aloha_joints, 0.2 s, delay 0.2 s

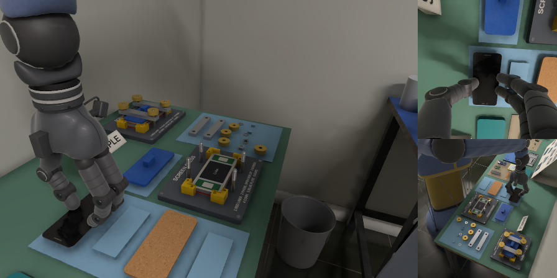R joints 110 -15 -104 101 -68 15 -13, 496 345 836, 0 0 -100, -77 -64 0, 36, tips 0 -30 177, 15 28 178, -15 28 178. Torso joints 563. Camera 114 341 1157, 75 -44 -50, -49 -87 4
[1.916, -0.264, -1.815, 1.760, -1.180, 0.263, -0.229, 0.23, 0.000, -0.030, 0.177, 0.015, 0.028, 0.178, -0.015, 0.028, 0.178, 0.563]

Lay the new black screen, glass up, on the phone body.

[1.948, -0.182, -1.780, 1.855, -1.200, 0.277, -0.213, 0.14, 0.000, -0.020, 0.174, 0.015, 0.021, 0.176, -0.015, 0.020, 0.176, 0.563]
